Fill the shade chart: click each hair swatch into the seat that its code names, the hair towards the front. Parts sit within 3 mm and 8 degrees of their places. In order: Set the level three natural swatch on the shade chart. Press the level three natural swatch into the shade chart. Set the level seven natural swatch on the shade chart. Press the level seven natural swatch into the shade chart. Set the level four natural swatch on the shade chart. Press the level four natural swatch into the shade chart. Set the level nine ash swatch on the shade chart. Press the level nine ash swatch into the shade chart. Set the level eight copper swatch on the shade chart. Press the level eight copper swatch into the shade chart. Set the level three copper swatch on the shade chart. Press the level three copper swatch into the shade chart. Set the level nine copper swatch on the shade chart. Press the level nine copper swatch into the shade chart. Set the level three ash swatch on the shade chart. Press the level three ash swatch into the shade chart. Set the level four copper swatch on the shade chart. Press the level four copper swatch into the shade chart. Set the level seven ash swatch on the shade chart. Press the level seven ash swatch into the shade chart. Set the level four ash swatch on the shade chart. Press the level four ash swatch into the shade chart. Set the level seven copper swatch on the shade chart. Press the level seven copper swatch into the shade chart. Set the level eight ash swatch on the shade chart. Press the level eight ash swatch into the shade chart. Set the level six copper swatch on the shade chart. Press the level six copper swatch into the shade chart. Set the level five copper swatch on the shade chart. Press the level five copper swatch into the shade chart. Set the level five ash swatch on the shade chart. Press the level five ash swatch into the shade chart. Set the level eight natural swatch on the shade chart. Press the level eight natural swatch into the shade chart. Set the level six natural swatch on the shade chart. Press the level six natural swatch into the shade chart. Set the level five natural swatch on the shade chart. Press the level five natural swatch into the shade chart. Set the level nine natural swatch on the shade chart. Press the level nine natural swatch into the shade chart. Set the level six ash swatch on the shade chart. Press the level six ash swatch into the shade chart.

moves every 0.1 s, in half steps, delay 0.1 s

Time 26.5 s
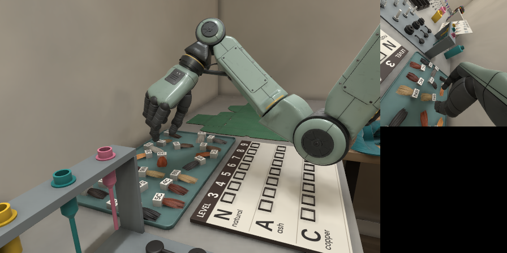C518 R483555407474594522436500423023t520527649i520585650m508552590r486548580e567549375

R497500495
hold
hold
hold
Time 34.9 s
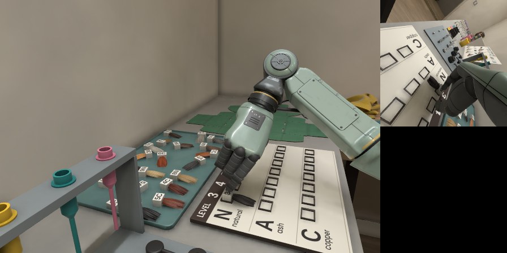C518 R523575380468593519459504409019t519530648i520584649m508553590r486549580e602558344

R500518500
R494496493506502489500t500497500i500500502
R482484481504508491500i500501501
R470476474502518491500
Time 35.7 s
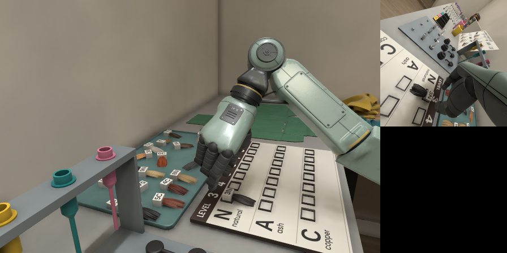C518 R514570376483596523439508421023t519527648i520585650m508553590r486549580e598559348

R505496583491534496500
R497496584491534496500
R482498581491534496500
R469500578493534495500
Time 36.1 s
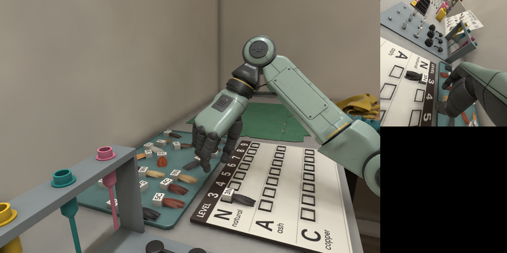C518 R514569393492598518421505439023t519527648i520585650m508553590r486549580e592558355

R463500575493534495500
R459500576491536496500
R459500576491536498500
R458500574492534500500
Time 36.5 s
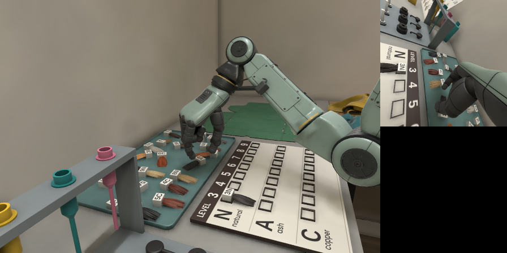C518 R506569410500599511408505462023t519527648i520585650m508553590r486549580e583555365

R456500575492534500500
R458500574492536500500
R458500574490536502500
R458502574491534504500
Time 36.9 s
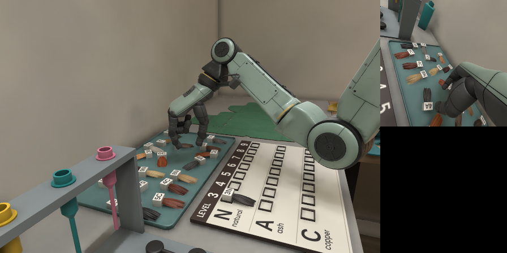C518 R497570426503600503401504487023t519527648i520585650m508553590r486549580e575551375

R460502574493534504500
R460504574493536504500
R458504574493536504500
R460506574491536504500
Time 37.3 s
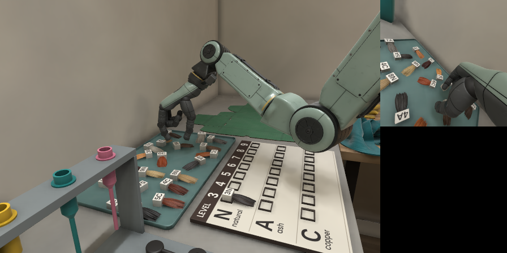C518 R488570442501600494401502514023t519527648i520585650m508553590r486549580e569546384

R460508574491534506500
R464512571493534506500
R471518555495528505500
R479524537499520504500
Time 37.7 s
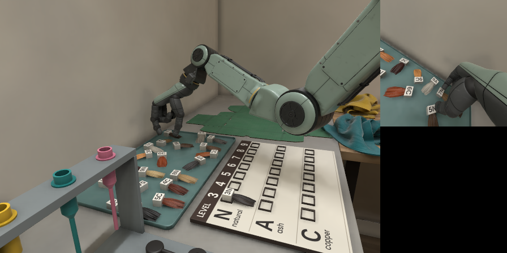C518 R479572458496599487408502538023t519527648i520585650m508553590r486549580e563540393

R490518519501512504500
hold
hold
hold
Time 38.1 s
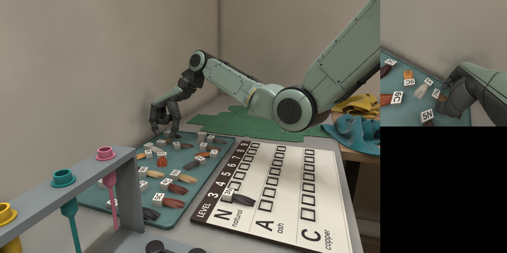C518 R477575461493599487411500545023t519527648i520585650m508553590r486549580e562539394

R488508492
R479514486
R483522487
R492526493t500501500i500499500
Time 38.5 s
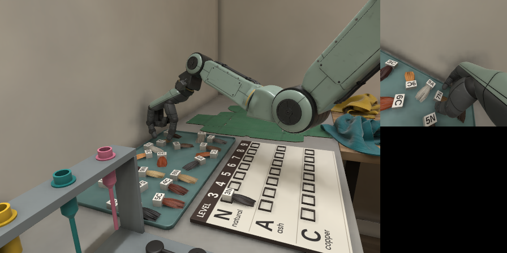C518 R474577459493599487411500545023t519527648i520585650m508553590r486549580e562539393

R498518498t500505500i500496500
R500506500t500508500i500493500
Rt500511500i501490500
Rt501500500i500498500
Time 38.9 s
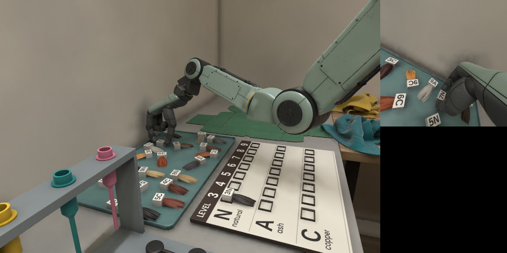C518 R474580459493599487411500545015t519533648i520581650m508553590r486549580e561539392

R500500500t501504499i501496499m500500499r500500499
Rt501509497i501490497m500499496r500500496
R500498500t501516496i502486496
R500478500500502500500m500500496r500500496
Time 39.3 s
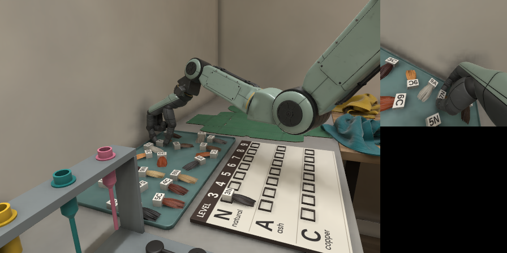C518 R474580459493599487411500545011t520535648i521578649m508552587r486549577e562539392

R500454500500506500500t501515496i502486496m500500496r500500497
R502434500500518500500i502485496m500500496r500500497
R505422497500530500500m500500496r500501497
R514418491500536500500m500500496r500501497
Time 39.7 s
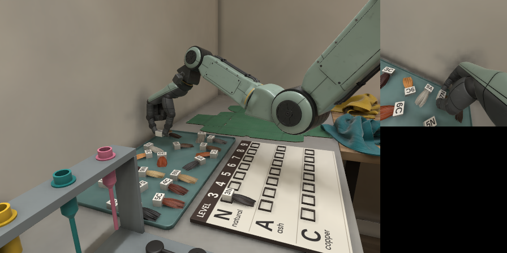C518 R474569459492599488416499554010t519536648i521577650m508552582r486549573e561539392

R527424484500536498500
R546442474500538498500m500500496r500501497
R562462465500538500500
R573480460500536498500
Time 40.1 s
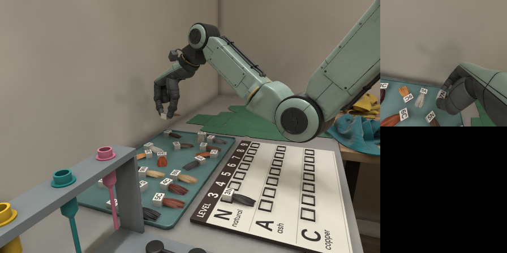C518 R482555455488599491434499575010t519536648i521577650m509552578r486550570e562542388

R577490459498536498500m500501498r500501498
R577498457498538498500
R577502457500538498500
R577504457500536498500
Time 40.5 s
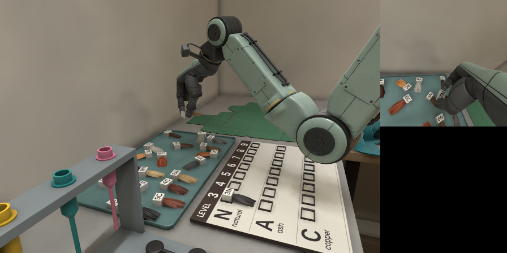C518 R498552446485599495458499591011t519536648i521577650m509553576r486551568e570549377

R577506457500536498500
R575510458498538498500
R575512458497538496500
R575516460499536496500
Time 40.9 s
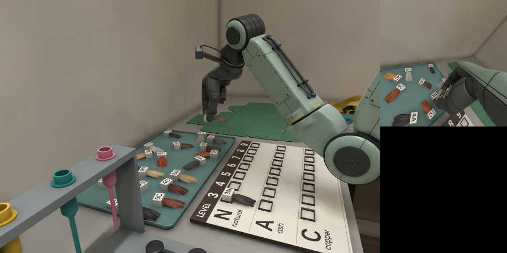C518 R515553437484599499486499599011t519536648i521577650m509553575r486551567e579555366

R575520460500536498500
R575528460498538498500
R569536461498538498500
R561548467500538498500
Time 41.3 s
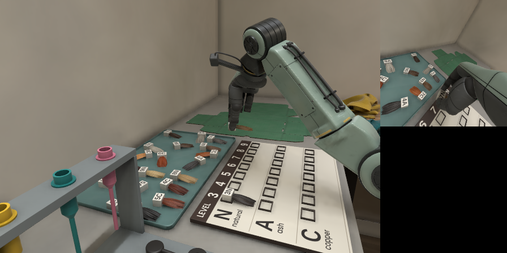C518 R531558428484599503514500599011t519536648i521577650m509553575r486551567e590558355

R550558473500536498500
R531560481499528496500
R514550491500520498500
R505530497500512498500
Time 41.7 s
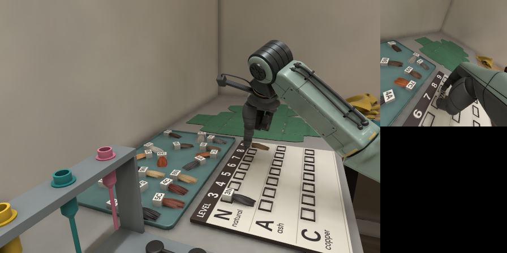C518 R540570423486599507537499593011t519536648i521577650m509553575r486551567e600558347

hold
hold
hold
R498512498498500500500
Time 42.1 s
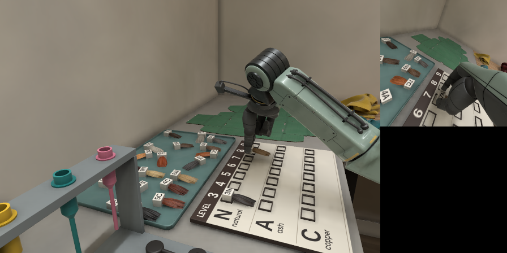C518 R541572423487599507541499591011t519536648i521577650m509553575r486551567e601558346

R495524497
R498522498
R500518500
R502518500
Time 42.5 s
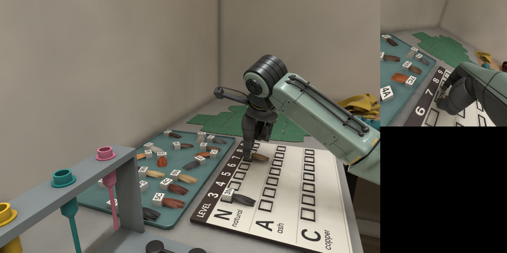C518 R540577422487599506541500591011t519536648i521577650m509553575r486551567e602558345

R500516498t502513497i502487497m500501500
R500506500t501510498i501490498
R500500500t501507498i501493498
R500500500t500502499i500497499m500499500
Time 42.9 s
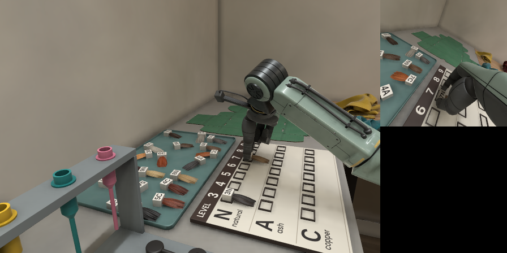C518 R540578422486599506541500591011t520536648i521578650m509554575r486551567e603558344

Rt500500499i500500499m500499500
Rt500499500
Ri500501500
Rt500499500
R500496500t500498500i500503500
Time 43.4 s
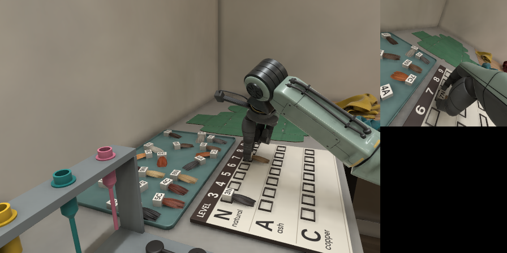C518 R540578422487599506541500591014t519534648i520579649m509553575r486551567e603558344

R500480500t500497500
R499468496498500500500t500499500i500501500m500500501r500500501
R496476480491500504500t500499500m500499507r500498506
R495492464483500508500i499500501m499500508r500499506
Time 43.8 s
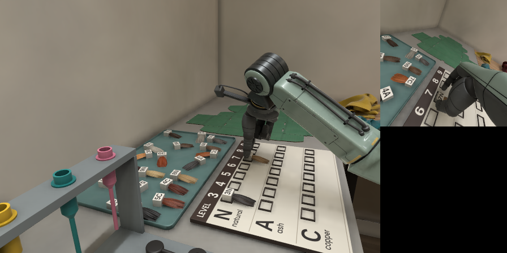C518 R540574422486599506541500591017t519531648i520582649m509553576r486551568e602558346

R496508472487500505500t500499501m499501508r500499506
R500522488m500500507r500499506
R498534492498500500500m500499506r500499505
R498548488m500499504r500499504
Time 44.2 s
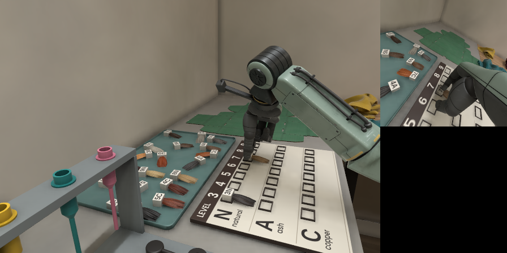C518 R539574417483598499541508591018t519531649i520582650m508553585r486550575e602558345

R496550489i500501500
hold
hold
hold
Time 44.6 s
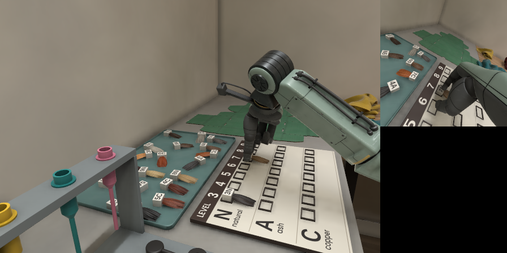C518 R539575417483598502541505591018t519530649i520582649m508552589r486549579e604558344

R499516496i499500503
R498490502t501497500i499503503
R497476507493500504500i498503502
R492466512499502506500t500497500i499503500m500500501r500500501
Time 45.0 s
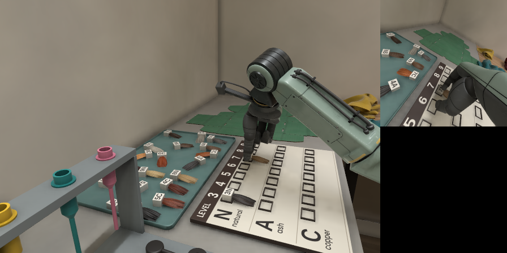C518 R539574416484599499540507591019t519530649i520583651m508552589r486549579e602559345

R470476531501502506500i500501499
R444492557504504507500i500500499
R430500574506504507500
R427500579508504509500
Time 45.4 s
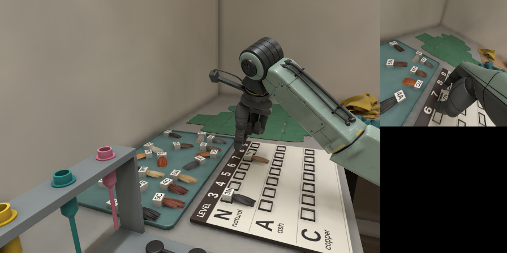C518 R532569423479598501542508590023t519527649i520585650m508552590r486549580e594558351

R429500578510504508500
R428500576510504508500
R426502577510504510500
R427504579510502510500
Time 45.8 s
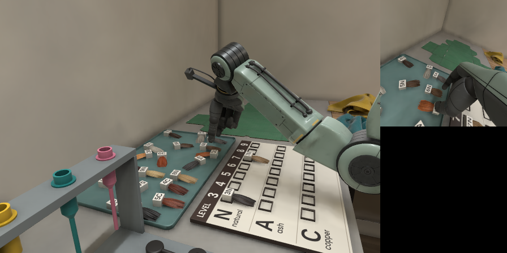C518 R516570441474596506544506590023t519527649i520585650m508552590r486549580e581556362

R427504579510504508500
R428504576510504508500
R428506576510504508500
R429508578510504508500
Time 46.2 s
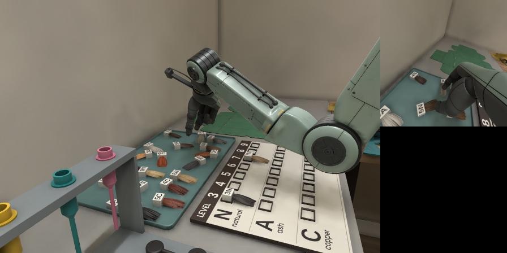C518 R500570458469594513546503589023t519527649i520585650m508552590r486549580e569550372

R430510576510504508500
R437512568508504509500
R451516551508502507500
R468518533507502505500
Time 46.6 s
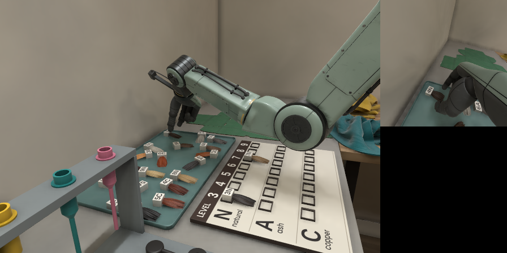C518 R485573475464591519549501587023t519527649i520585650m508552590r486549580e558542382

R485512515
hold
R500500500500500502500
hold
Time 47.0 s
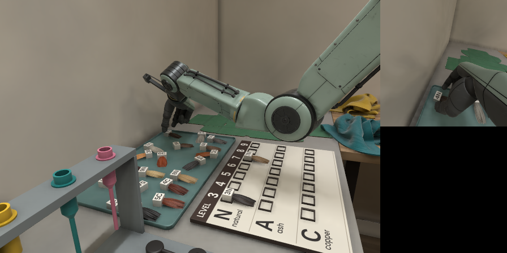C518 R480575480463590522550500587023t519527649i520585650m508552590r486549580e555540384

hold
R493508508500502500500
R487516517502504500500
R489522515
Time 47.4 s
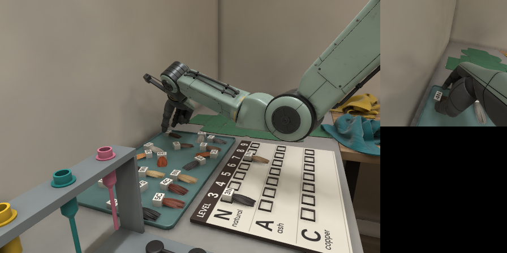C518 R480576481462590522550500587023t519527649i520585650m508552590r486549580e554540385

R495526505t500503500i500496500
R498516500500500500500t500506500i501493500
R500506500t500509500i501490500
Rt500510500
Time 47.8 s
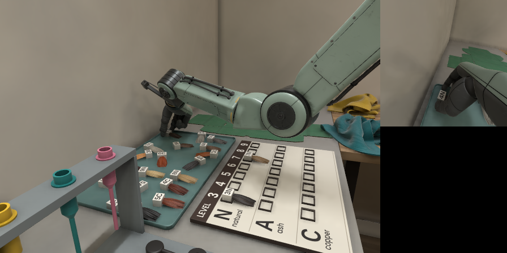C518 R478580483463590523551499586019t519530649i520583651m508552590r486549580e553538386

Rt500505500i501493500
Rt500503498i501494498r500500499
Rt501509497i502488496m500500497r500500497
Rt502516495i503483494m500499496r500500496
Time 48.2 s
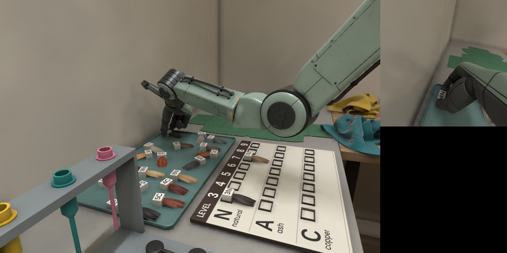C518 R478580483463590523551499586012t519534649i521577651m508552590r486549580e553538386

Rt502518495
R500488500m500500496r500500497
R502466500m500500496r500500497
R507450486m500500496r500500497
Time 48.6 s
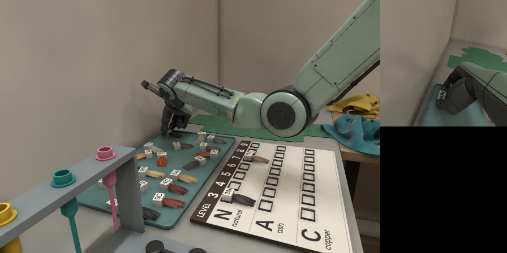C518 R478580483463590523551499586010t519534648i522576650m508551585r486549576e553538386

R517444464500496500500m500500496r500501497
R530454439m500500496r500501497
R544474415500496500500
R549490404500494500500m500501497r500501497
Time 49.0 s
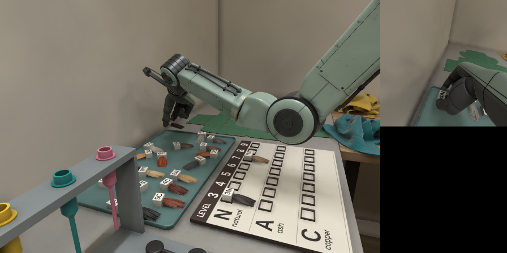C518 R482569475462590522550499587010t519534648i522576650m508552580r486549572e556542382

R549498402500494498500
R549500402498496498500
R549502400498496500500t503517495m500501498r500501498
R549502400500494500500
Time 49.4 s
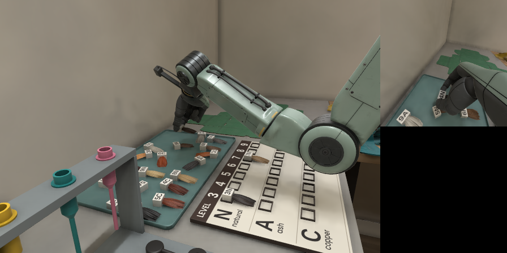C518 R493567454461590521547499589011t519534648i522576650m508553577r486550569e569551368

R549502400500494498500
R551502401498494498500
R549504402
R549506400500496500500
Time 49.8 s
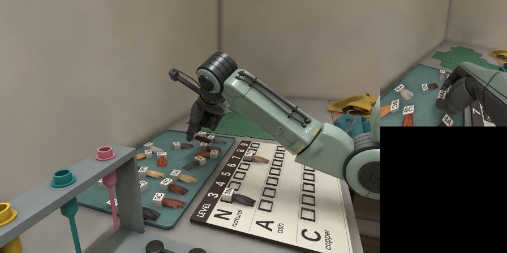C518 R503567432460590520543499590011t520535648i522576650m508554576r486551567e584557355

R549506400500496500500
R551506401
R549506402498498498500
R547510404
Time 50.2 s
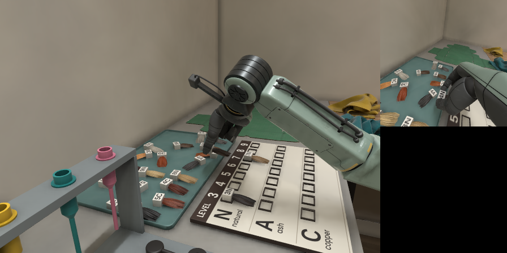C518 R514568410460589520541499591011t520535648i522576650m508554576r486551567e601558347

R544512409
R537518423
R526524448
R516522470
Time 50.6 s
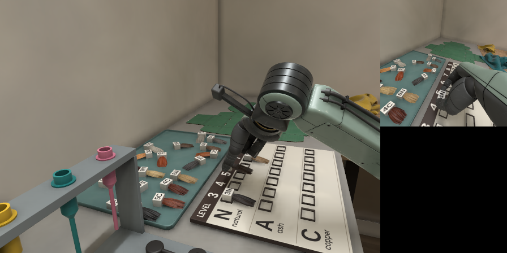C518 R523570391460590519541498591011t520535648i522576650m508554576r486551567e615557346

R506512489
hold
hold
hold
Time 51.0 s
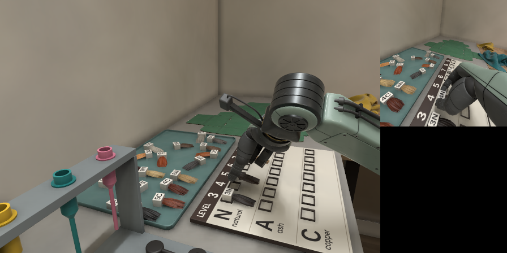C518 R525573387460590519540499591011t520535648i522576650m508554576r486551567e619557347

R500514498498502500500
R500524498498506500500
R500524500
R498518500
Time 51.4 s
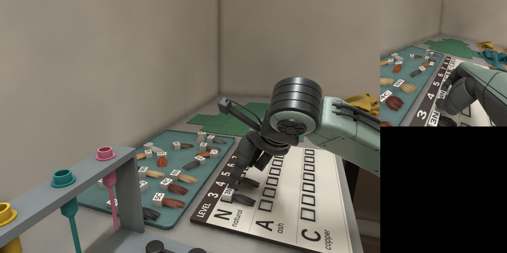C518 R525576386460590519542500591011t520535648i522576650m508554576r486551567e619557347

R500518500
R502516500t502512497i501488497
R500506500t500504499i500496499
R500502500500500498500t499499500i500501500
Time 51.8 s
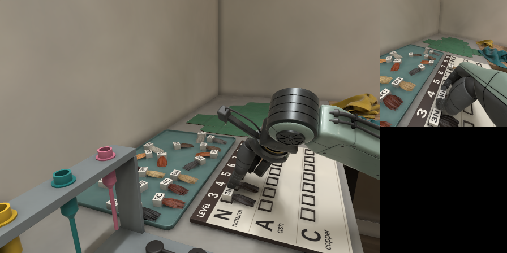C518 R525579387460590519543500590011t521535648i522576650m508554576r486551567e620556347

R498500500t499499500
Rt499499500i500501500
Rt500499500i500501500
Rt500497500i500503500
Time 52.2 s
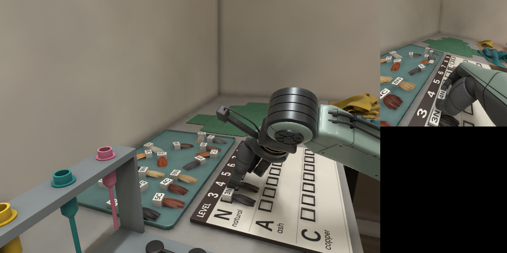C518 R525579387461590519543500590014t520533648i521578650m508554576r486551567e619557347

Rt500497500
Ri500503500m500500501r500499501
Rt500499500i499502500m500499506r500498505
R502496500i499501500
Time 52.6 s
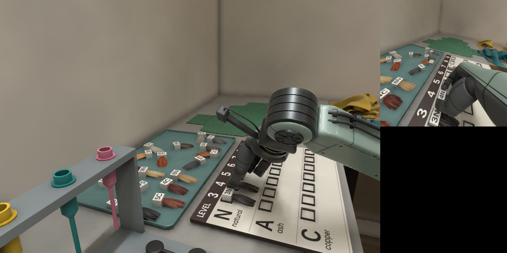C518 R525579387461590519543500590018t520531648i521581650m508554576r486551568e619557347

R500480500
R499468496498500500500m500500503r500500503
R495474478491500504500r500499505
R494490462483500508500m500500503r500499506
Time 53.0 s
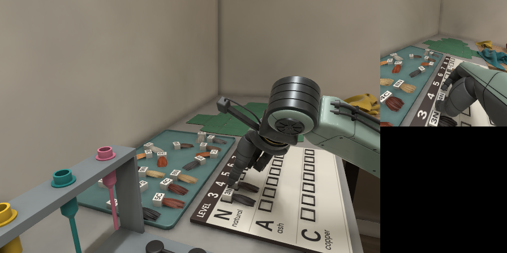C518 R525574386460590517543501590018t520530648i521582650m508552582r486549573e618557347

R494510471m500500503
R497524486496500501500r500500503
R498534492i499500500m500500503
R496548491m500500503
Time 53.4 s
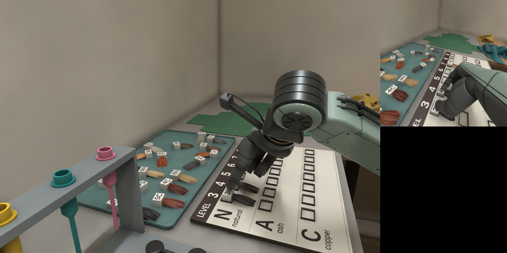C518 R524575381457589513543508590018t520530648i522582650m508552585r486548579e617557348

R494550489m500500504
Ri497500501
hold
hold
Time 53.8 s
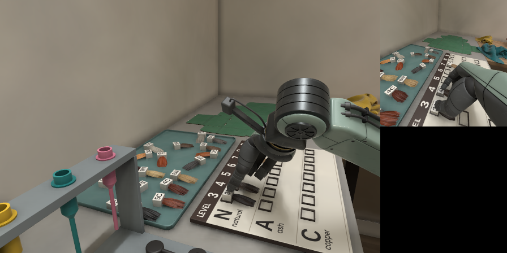C518 R524575380457589517544505590019t520530648i523583649m508552589r486548579e618557349

Rt499500500
Ri496499502
R493534497
R495508503t499500501i495499502
R489490508t500497500i494503500
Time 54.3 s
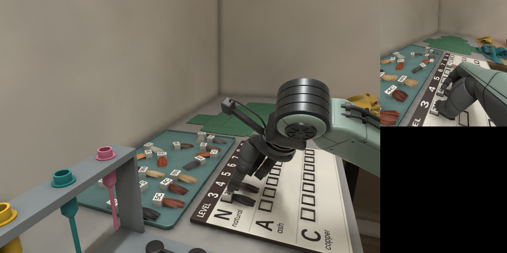C518 R524575380457589516543504590018t519530648i522583650m508552590r486548579e618557349

R479478515t500497500i494503499
R463474526496504503500i497503499
R439482541500506500500i499501499
R419490554502506500500i500500499
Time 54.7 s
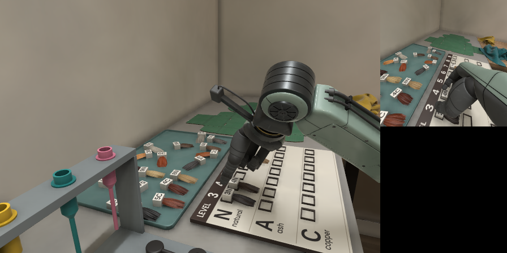C518 R520571383458590513544508590023t519527648i519585651m508552590r486548579e610558347

R411496562502506500500
R414498569502506500500
R420498576504506499500
R427498579504506499500
